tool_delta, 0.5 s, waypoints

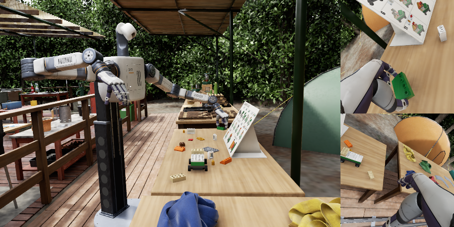R -233 112 1110, 0 100 0, 88 0 -48, 96, tips 15 -12 123, 21 106 124, 4 106 125, -13 107 122, -28 104 102. L 384 417 1954, 0 100 0, -66 0 75, 39, tips 15 -9 124, 15 -82 125, 6 -43 66, -9 -40 59, -21 -39 53. Base. Camera 468, -1 15 99, 100 4 0

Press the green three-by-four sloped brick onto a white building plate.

R500500500 L500500472500500500485t502478497i502521497m500499497r499500498l500499498
